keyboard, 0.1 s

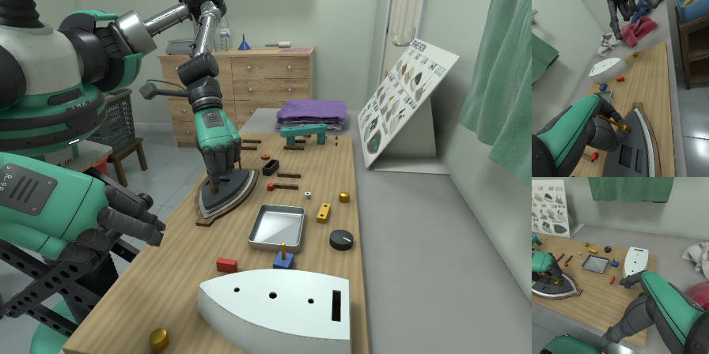R -193 210 292, -4 80 59, 96 20 -19, 96, tips 15 -9 124, 23 102 126, 7 103 125, -10 40 66, -21 39 60. L -114 292 526, -1 100 -3, -38 2 92, 1, tips 15 -35 124, 16 -59 126, 7 -45 63, -11 -43 56, -22 -42 51. Base. Camera 364, -2 48 88, 100 4 0

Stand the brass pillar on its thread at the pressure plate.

L> e7 x1
